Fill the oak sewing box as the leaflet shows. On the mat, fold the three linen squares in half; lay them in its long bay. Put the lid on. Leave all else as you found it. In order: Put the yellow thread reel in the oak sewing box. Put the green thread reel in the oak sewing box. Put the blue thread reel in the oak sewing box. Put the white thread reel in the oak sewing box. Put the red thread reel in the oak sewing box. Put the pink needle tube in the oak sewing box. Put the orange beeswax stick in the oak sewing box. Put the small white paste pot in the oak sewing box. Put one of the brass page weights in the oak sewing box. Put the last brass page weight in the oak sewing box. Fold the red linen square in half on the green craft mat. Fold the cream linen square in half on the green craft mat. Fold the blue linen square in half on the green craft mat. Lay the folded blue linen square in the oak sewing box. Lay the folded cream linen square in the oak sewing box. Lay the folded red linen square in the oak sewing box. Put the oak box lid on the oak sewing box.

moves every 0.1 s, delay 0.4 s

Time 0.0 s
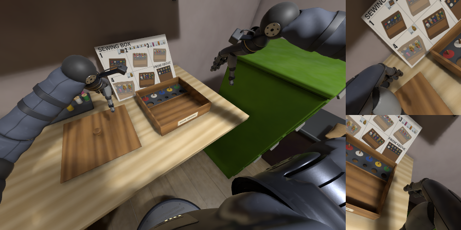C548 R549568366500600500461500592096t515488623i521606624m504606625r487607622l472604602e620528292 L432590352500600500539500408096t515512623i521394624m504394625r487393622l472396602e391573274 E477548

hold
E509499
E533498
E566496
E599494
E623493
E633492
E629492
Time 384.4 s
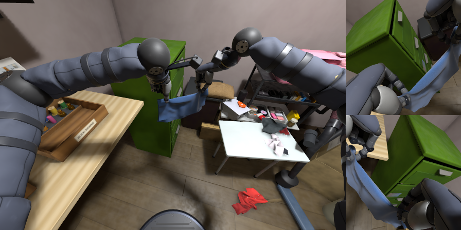C545 R530575364497600495435502576000t514542623i517555624m506545563r490543556l478542551e609546295 L492575348505600498509497400000t516458623i516444624m507455562r490457556l478458551e416542314 E500545

B527502585
B526502584
B525502581
B525502578
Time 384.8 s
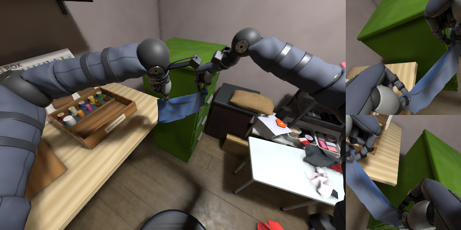C545 R529576364497600494435503576000t514542623i517555624m506545563r490543556l478542551e609546294 L492575348505600498509497400000t516458623i516444624m507455562r490457556l478458551e416542314 E500545

B524502574
B523502570
B521502564
R501499499 B519502558
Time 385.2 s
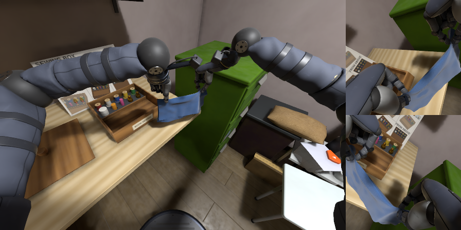C545 R529576364498600494435503576000t514542623i517555624m506545563r490543556l478542551e609546295 L492575348505600498509497400000t516458623i516444624m507455562r490457556l478458551e416542314 E500545

B517501552
B515501545
B512501539
R501500499 L501500499 B510501532
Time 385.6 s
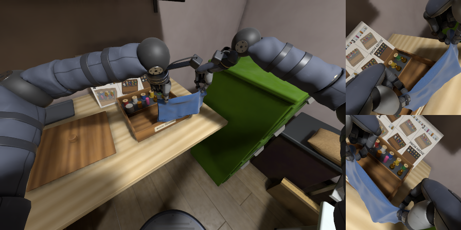C545 R530576364498600494435503576000t514542623i517555624m506545563r490543556l478542551e607546299 L492575348505600498509497400000t515458623i516444624m507455562r490457556l478458551e413542313 E500545

B507501523
B505501515
R502499499 L502499499
hold
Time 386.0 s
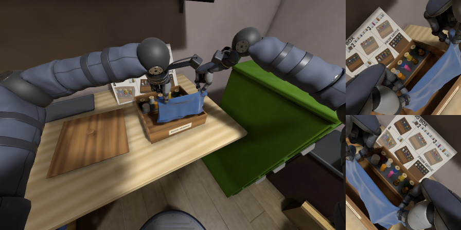C545 R530575364498600494435503576000t514542623i517555624m506545563r490543556l478542551e608546297 L492575348505600498509497400000t515458623i516444624m507455562r490457556l478458551e414542313 E500545

hold
L500500500500501500500
R500500500 L499500500
hold
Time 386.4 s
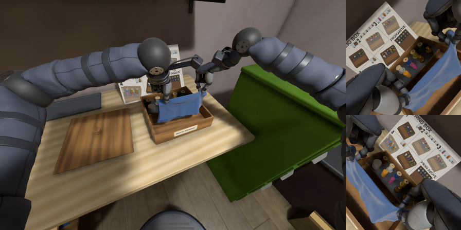C545 R530575364498600494435503576000t514542623i517555624m506545563r490543556l478542551e607546299 L493575348505600498509497400000t515458623i516444624m507455562r490457556l478458551e413542313 E500545

hold
hold
B500500500
hold
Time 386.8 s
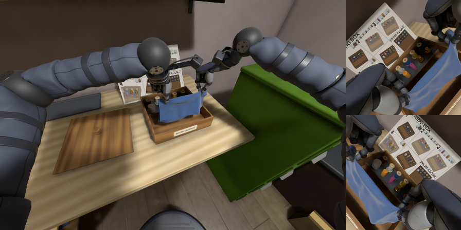C545 R530575364498600495435503576000t514542623i517555624m506545563r490543556l478542551e608546299 L493575348505600497508497400000t515458623i516444624m507455562r490457556l478458551e413542313 E500545

hold
hold
hold
hold
